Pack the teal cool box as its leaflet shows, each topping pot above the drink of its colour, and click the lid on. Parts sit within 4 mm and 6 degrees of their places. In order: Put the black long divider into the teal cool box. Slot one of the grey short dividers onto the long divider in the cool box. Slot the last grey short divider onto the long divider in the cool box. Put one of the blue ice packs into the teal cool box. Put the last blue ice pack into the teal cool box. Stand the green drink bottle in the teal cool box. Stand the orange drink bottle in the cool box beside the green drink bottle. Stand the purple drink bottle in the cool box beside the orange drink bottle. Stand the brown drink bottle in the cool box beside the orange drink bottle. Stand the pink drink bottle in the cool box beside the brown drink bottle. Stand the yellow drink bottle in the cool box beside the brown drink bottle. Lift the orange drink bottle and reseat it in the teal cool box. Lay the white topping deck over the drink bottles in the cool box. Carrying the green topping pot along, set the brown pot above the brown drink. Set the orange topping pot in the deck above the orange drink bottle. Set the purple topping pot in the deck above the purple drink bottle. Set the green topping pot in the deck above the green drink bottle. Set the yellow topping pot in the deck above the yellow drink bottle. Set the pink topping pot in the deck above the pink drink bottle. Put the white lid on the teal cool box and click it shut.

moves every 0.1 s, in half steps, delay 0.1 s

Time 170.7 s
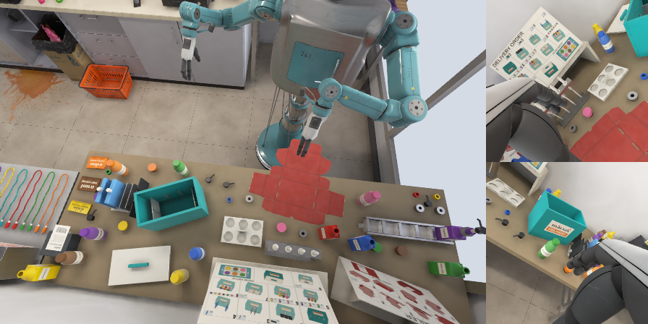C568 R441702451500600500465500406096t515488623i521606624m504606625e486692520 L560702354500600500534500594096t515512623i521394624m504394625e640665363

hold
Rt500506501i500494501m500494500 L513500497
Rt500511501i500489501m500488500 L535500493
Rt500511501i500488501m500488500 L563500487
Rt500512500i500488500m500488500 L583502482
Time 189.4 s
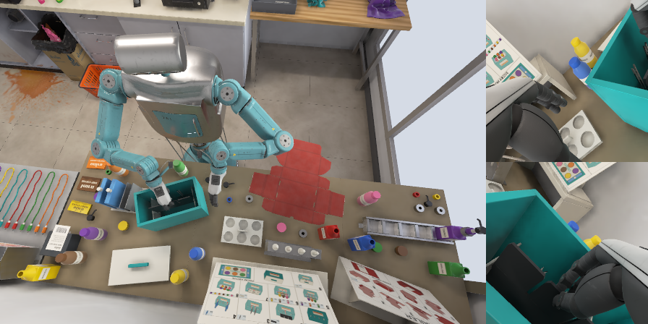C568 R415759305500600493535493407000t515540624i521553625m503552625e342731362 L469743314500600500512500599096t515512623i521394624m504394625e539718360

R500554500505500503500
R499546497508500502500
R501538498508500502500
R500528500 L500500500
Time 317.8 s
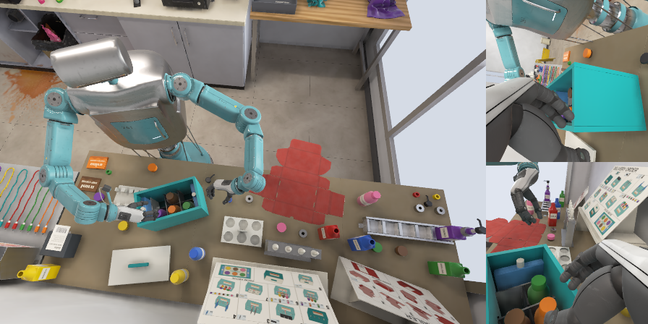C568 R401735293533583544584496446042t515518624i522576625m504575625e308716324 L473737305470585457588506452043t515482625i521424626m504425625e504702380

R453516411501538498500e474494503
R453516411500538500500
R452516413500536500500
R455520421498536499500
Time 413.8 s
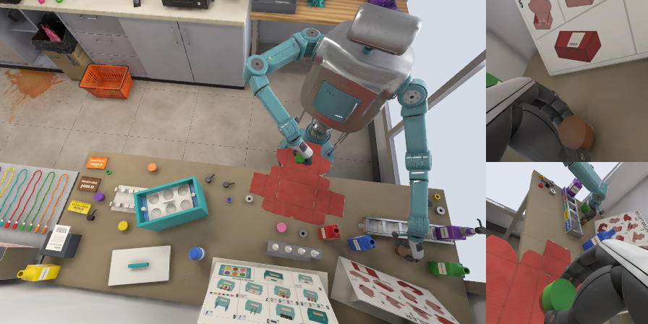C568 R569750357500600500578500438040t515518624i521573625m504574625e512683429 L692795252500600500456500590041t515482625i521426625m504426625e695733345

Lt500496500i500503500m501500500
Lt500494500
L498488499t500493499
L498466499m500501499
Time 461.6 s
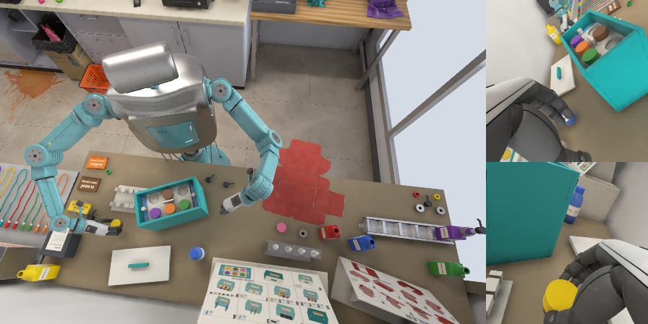C568 R344779283523593530584496447041t515518624i522574625m504573625e299705342 L489736296500600500592500540050t515486624i521421625m504421625e527722363

R504392502500490500500
R507394504502490501500
R512396506503490499500
R528404512501490498500
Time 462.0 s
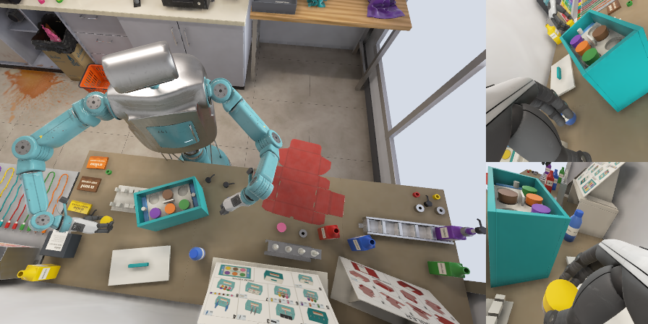C568 R345754284520593531588497453040t515518624i522574625m504573625e296696344 L489736296500600500592500540050t515486624i521421625m504421625e527722363

R549420523500490500500
R570442535500490500500
R586464543501490498500e502488496
R593476547501492498500e504486493
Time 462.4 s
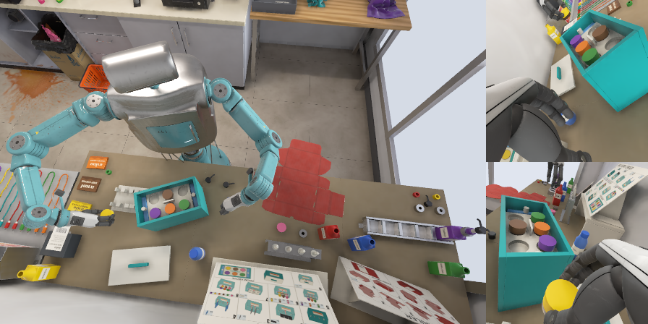C568 R356739290518593532592497460040t515518624i522574625m504573625e294691345 L489736296500600500592500540050t515486624i521421625m504421625e527722363

R595480548500492500500
R595482548500490500500
R595480548501490498500
R593488547501492498500
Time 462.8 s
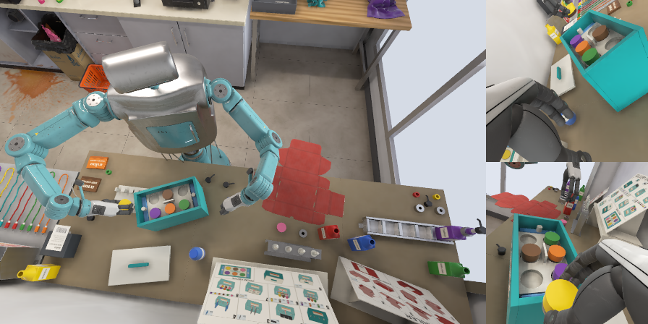C568 R376735300515593534594497466040t515518624i522574625m504573625e296689342 L489736296500600500592500540050t515486624i521421625m504421625e527722363

R589500545501490498500
R573528537501490498500
R546564523500490500500e527518473
R521578511500492500500
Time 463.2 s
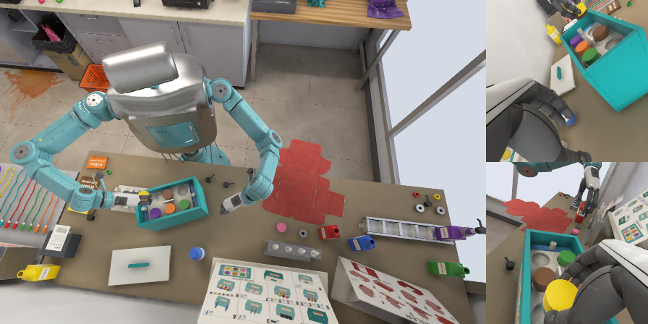C568 R393738308513593535596497473040t515518624i522574625m504573625e302691335 L489736296500600500592500540050t515486624i521421625m504421625e527722363

R508566502500494500500
R502542501
R500518500
hold
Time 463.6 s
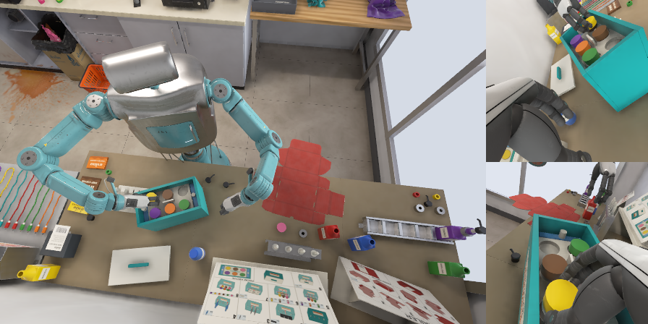C568 R395749309512593536597497476040t515518624i522574625m504573625e305695332 L489736296500600500592500540050t515486624i521421625m504421625e527722363

hold
R501508498
R503518499
R503524499
R501520498
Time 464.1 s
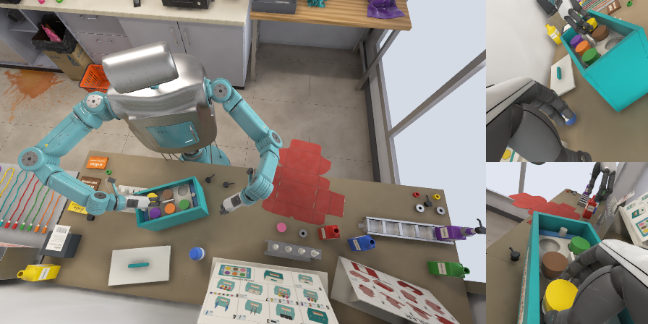C568 R395751309512593536597497476040t515518624i522574625m504573625e306696332 L489736296500600500592500540050t515486624i521421625m504421625e527722363

R500512500
hold
hold
Rt500502500i500499500
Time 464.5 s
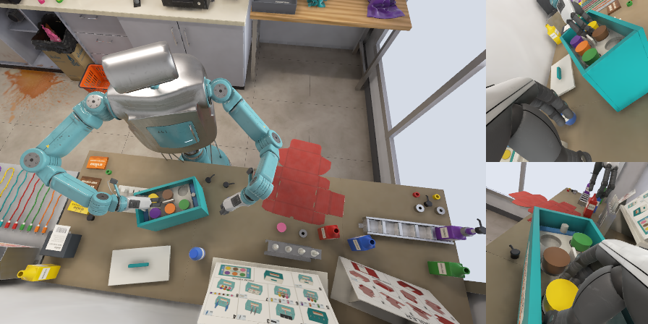C568 R395754309512593536597497476040t515518624i522573625m504573625e306697332 L489736296500600500592500540050t515486624i521421625m504421625e527722363

Rt500499500i500500501m500499500
Ri500501500m500501500
Rt500498500i500502500m500502500
Rt500498500i500503499m500503500
Rt500497500i500503500m500504500
hold
Rm500503500
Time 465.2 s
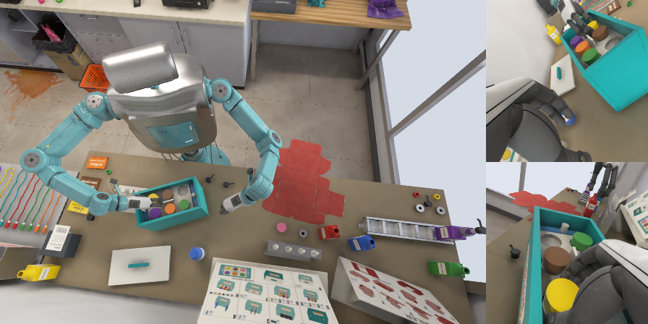C568 R395754309512593536597497476047t515515624i522577625m504576625e306698332 L489736296500600500592500540050t515486624i521421625m504421625e527722363

hold
hold
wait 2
R500492500 L513508496502492501500t500503500i500496500m500496500
R502480501 L529516492504482502500
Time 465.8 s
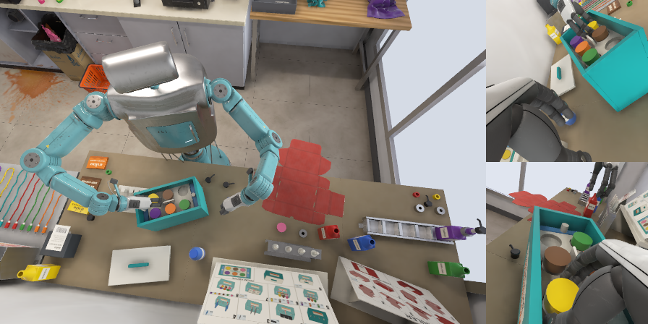C568 R395754309512593536597497476049t515514624i522578625m504578625e306698332 L489736296500600500592500540050t515486624i521421625m504421625e527722363

R502458501i500501500 L546524489504472504500
R498440499 L556530486506466505500
R476434490 L560532483506464505500t500501500
R446440482i499501500 L560532483506464505500
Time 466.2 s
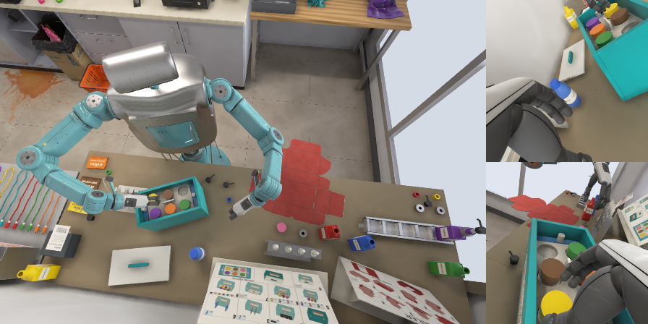C568 R395745309512593535597497476050t515514624i522578625m504579625e305695332 L498742293496600504581501558056t515489624i521417625m504417625e530723366

R420462473e469476531 L559532485506462505500
R404484467 L559532485506462505500
R396494466 L561532486504462506500
R395496465 L562534484504464506500
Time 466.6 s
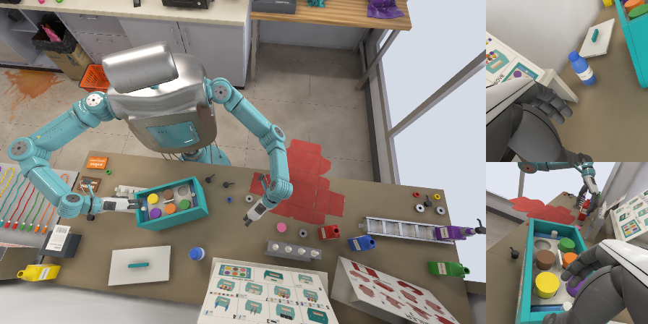C568 R378738303512593535597497476050t515514624i521579625m504579625e299690339 L511749290490599507563501578057t515489625i521417625m504417625e532724370

R398496466 L562534484504464506500
R404498467 L562532484503462508500
R423498475 L561532486503462508500
R448498483 L561534486503462508500
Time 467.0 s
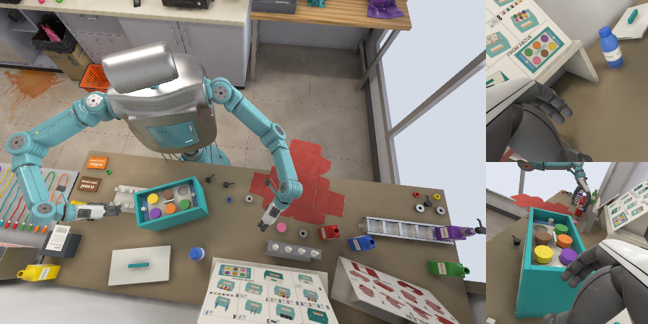C568 R357737296512593536597496476050t515514624i521579625m504579625e295691344 L523755287482598505539502592057t515489625i521417625m504417625e533725373

R473498491 L559534485501464507500
L559532485501464507500
L558534487501462507500
L556536488498462508500
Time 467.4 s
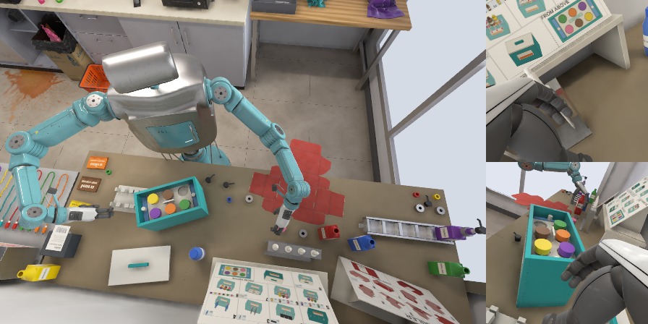C568 R352736294512593536597497476050t515514624i521579625m504579625e294690345 L534762284476597502517502599057t515489625i521417625m504417625e532726374

L547542490498464508500
L536548491498464508500
L525554495499462506500
L519558498498462508500
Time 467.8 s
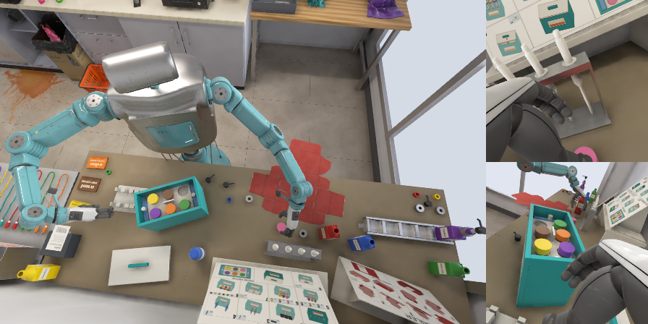C568 R352736294512593536597497476050t515514624i521579625m504579625e294690345 L545772281470595493487503599057t515489625i521417625m504417625e531728375

L512560499496464507500
L507560499496466507500
L502550501497472505500
L501536503498480504500
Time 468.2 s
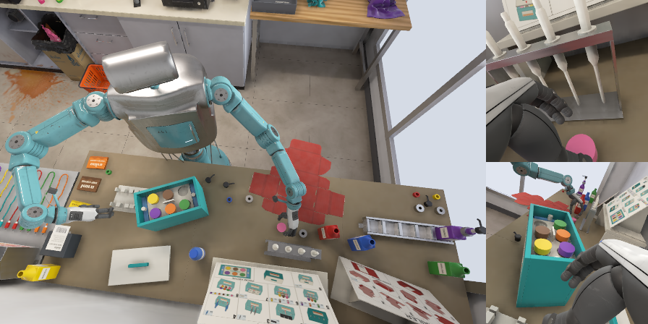C568 R352736294512593536597497476050t515514624i521579625m504579625e294690345 L547784281467593484462503592057t515489625i521417625m504417625e528734378

L500518500497490501500
hold
hold
hold
L503516499
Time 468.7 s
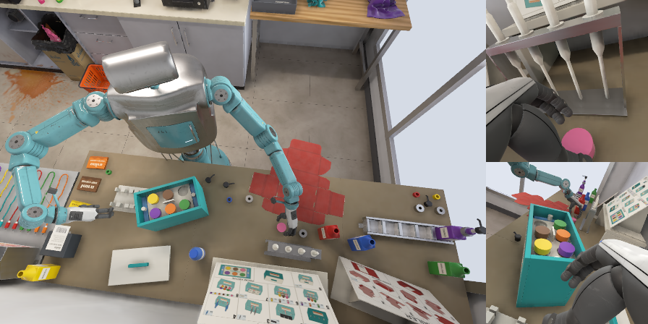C568 R352736294512593536597497476050t515514624i521579625m504579625e294690345 L547787281468593480456504590057t515489625i521417625m504417625e526737379

L504532500501500498500
L503538499
L500532500
L498520499
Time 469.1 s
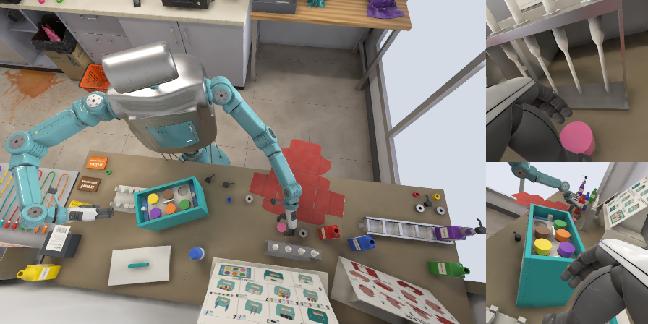C568 R352736294512593536597497476050t515514624i521579625m504579625e294690345 L547792281468593481456504590057t515489625i521417625m504417625e524737377

L500508500
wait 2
Lt500497500i500503500m500503500
Lt500495500i500505500m500505500
Li500505500m500505500
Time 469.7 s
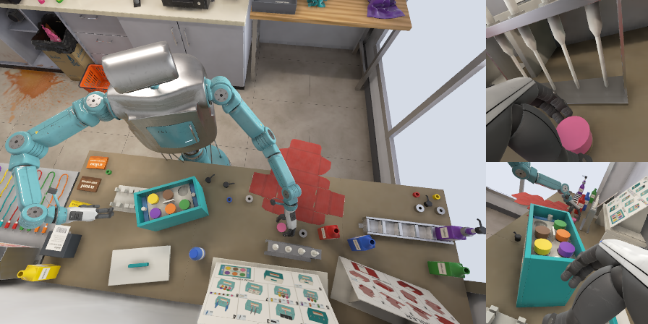C568 R352736294512593536597497476050t515514624i521579625m504579625e294690345 L547795281468593481456504590057t515489625i521417625m504417625e524738376

Lt500496500i500505500m500505500
Lt500496500i500505500m500505500
Lt500496500i500505500m500505500
Lt500496500i500505500m500505500
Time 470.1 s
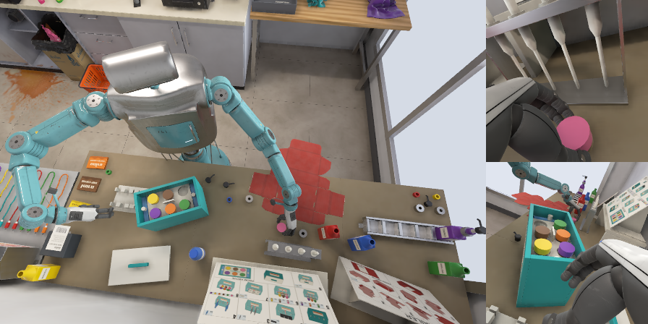C568 R352736294512593536597497476050t515514624i521579625m504579625e294690345 L547795281468593481456504590044t515483625i521424625m504424625e524738376

Lt500501500i500499500m500505500
Lt500498500i500501500m500501500
Lt500495499i500502499
L500496500
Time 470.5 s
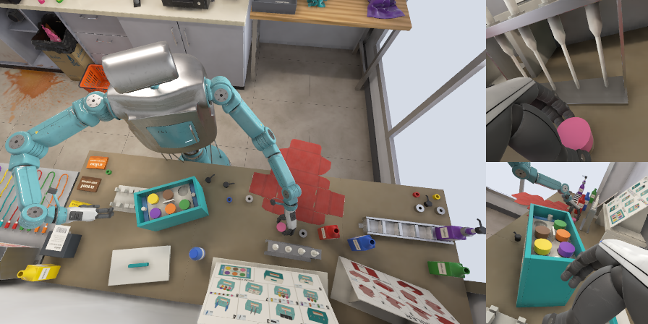C568 R352736294512593536597497476050t515514624i521579625m504579625e294690345 L547795281468593481456504590042t515484625i521426626m504428626e524738376

L500476500i500503499m500501499
L497450501500502500500m500502499
L487424504500510500500i500503500
L469412509500518500500
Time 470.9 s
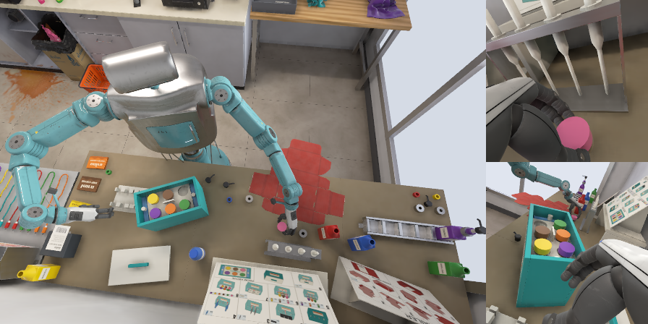C568 R352736294512593536597497476050t515514624i521579625m504579625e294690345 L547788281468593481457504590041t515482624i521426625m504427625e525737378

L444414517500524500500
L423428524501526503500
L408440527501526503500
L402450529501524503500
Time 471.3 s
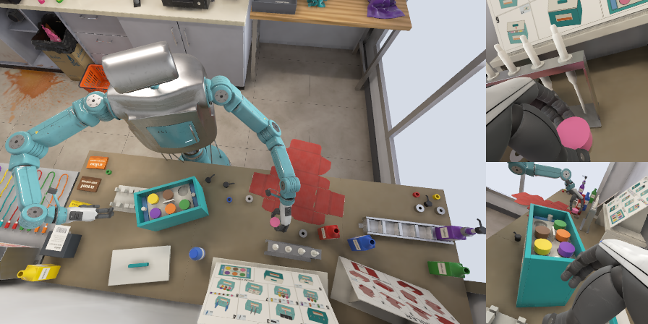C568 R352736294512593536597497476050t515514624i521579625m504579625e294690345 L534771285466593487472504596041t515482624i522426625m504427625e530735384

L400454530500524500500
L400454530500524500500
L398452529501524503500
L397454531501524503500
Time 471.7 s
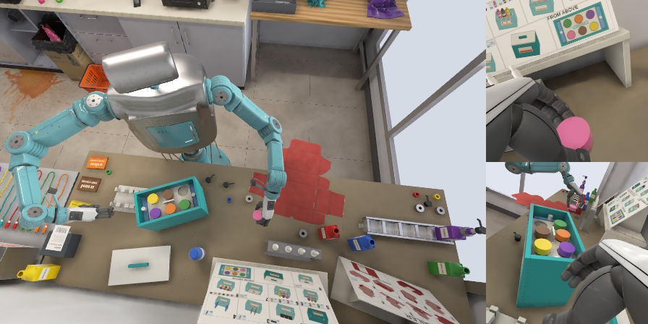C568 R352736294512593536597497476050t515514624i521579625m504579625e294690345 L516763291465593492487504599041t515482624i522426625m504427625e531736389

L398454529501524503500
L400454530499524502500
L400454530500524500500
L400452530502524501500
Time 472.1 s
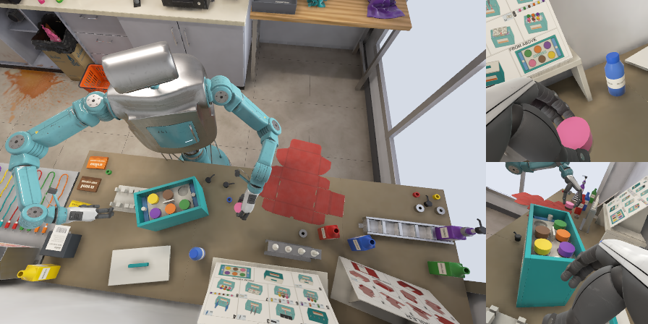C568 R352736294512593536597497476050t515514624i521579625m504579625e294690345 L492752298463593499506504600041t515482624i522426625m504427625e530736388

L401452528501524503500
L401454528499524502500
L400454530500522500500
L400452530502522501500
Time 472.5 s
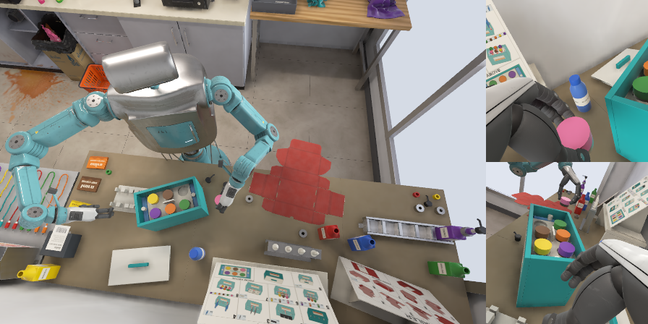C568 R352736294512593536597497476050t515514624i521579625m504579625e294690345 L471742305464593505523504597041t515482624i522426625m504427625e527736381

L400452530502524501500
L398454529499524502500
L398456529499524502500
L400462530502526501500
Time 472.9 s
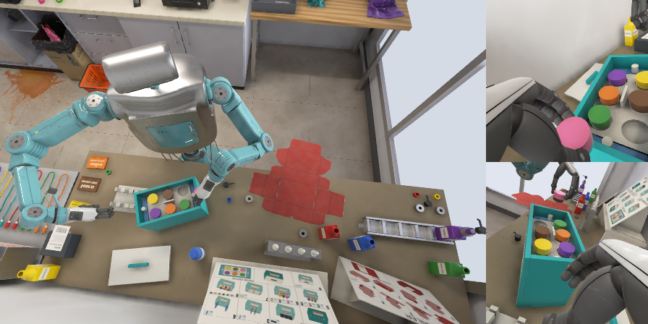C568 R352736294512593536597497476050t515514624i521579625m504579625e294690345 L450732311465593511538504592041t515482624i522426625m504427625e520735368

L405494528502530501500
L413532526500534500500
L437570518499534502500
L463588511499530502500
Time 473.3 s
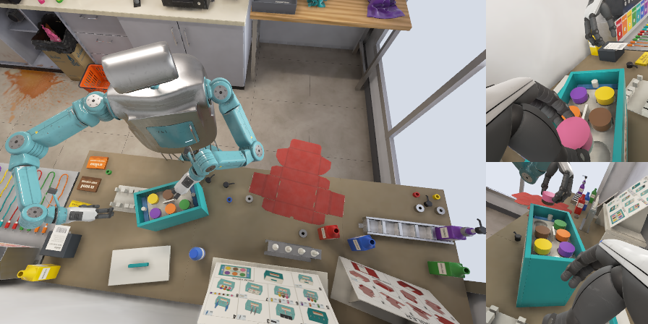C568 R352736294512593536597497476050t515514624i521579625m504579625e294690345 L433732317468593518555503583041t515482624i522426625m504427625e509736358

L485582504500522500500
L496560500500514500500
L498534499
L500512500
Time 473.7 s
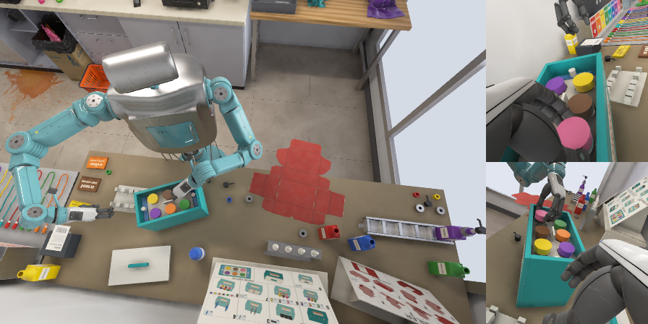C568 R352736294512593536597497476050t515514624i521579625m504579625e294690345 L428749318471593523569503572041t515482624i522426625m504427625e507741363

hold
hold
L499508497
L498516495
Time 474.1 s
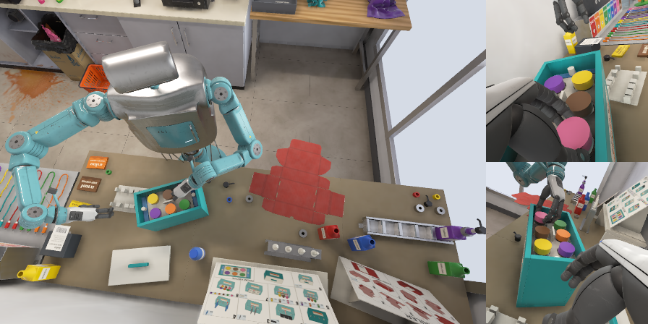C568 R352736294512593536597497476050t515514624i521579625m504579625e294690345 L428750318471593523569503572041t515482624i522426625m504427625e507742364

L498520495
L499518497
L500512500
hold
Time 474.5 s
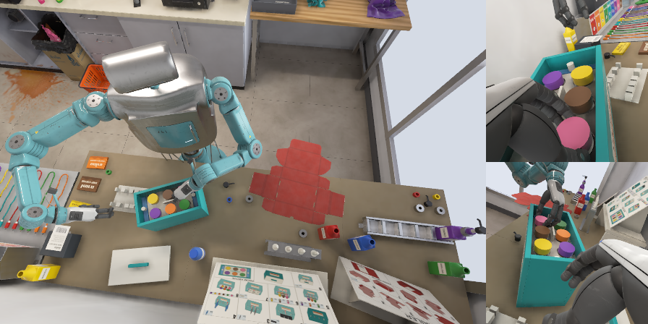C568 R352736294512593536597497476050t515514624i521579625m504579625e294690345 L428754318471593523569503572041t515482624i522426625m504427625e507743366

L500502500
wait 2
Lt501498500i500502500m500501500
Lt500501500i499500500m500500501
Li500499500m500499500
Lt500502500i500498500m500498500
Lt500502500i500497500m500497500
Lt500503500i500497500m500496500
